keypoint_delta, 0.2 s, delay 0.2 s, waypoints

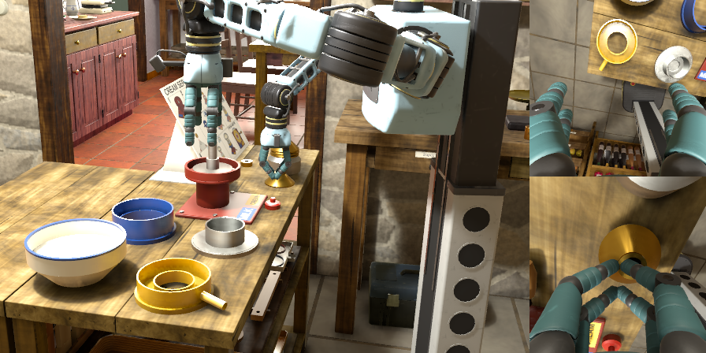R 41 595 1750, 0 100 0, 100 0 5, 0, tips 19 -5 130, 19 10 132, -19 5 130, -19 -5 130. L -99 303 1124, 0 100 0, 0 0 100, 112, tips 19 66 131, 19 -66 131, -19 -66 131, -19 66 131. Base. Camera 631, 1 33 94, 100 -2 0

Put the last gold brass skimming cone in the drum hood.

R500496500500501500500501500t499515492i500470481m500476484r500524484 L500500501 B500500500
